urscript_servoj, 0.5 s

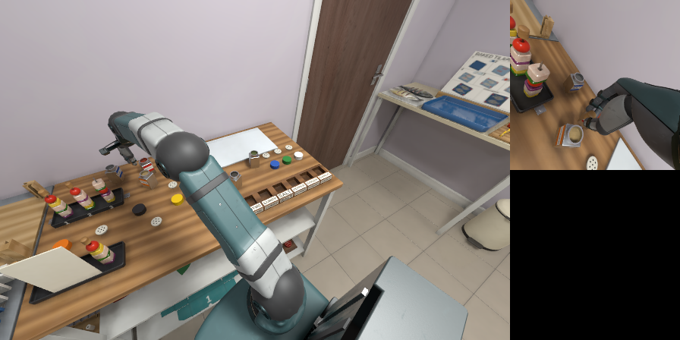R joints -7 41 65 37 0, 769 99 1008, 0 0 -100, 99 12 0, 10, tips 15 33 124, 24 57 125, 6 58 125. Torso joints 565. Base. Head -42 44. Camera 1 118 1521, 54 -48 -69, -67 -74 0
servoj([-0.1170, 0.7200, 1.1331, 0.6430, -0.0043])
rq_move(229)
set_thumb([0.015, 0.033, 0.124])
set_index([0.024, 0.057, 0.125])
set_middle([0.006, 0.058, 0.125])
set_torso([0.565])
set_base([0.000, 0.000, 0.0000])
set_head([-0.7308, 0.7673])

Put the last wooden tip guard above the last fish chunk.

servoj([-0.2453, 0.8232, 0.9059, 0.7652, 0.0023])
rq_move(255)
set_thumb([0.017, 0.040, 0.122])
set_index([0.023, 0.051, 0.124])
set_middle([0.006, 0.056, 0.124])
set_base([0.000, 0.000, -0.0002])
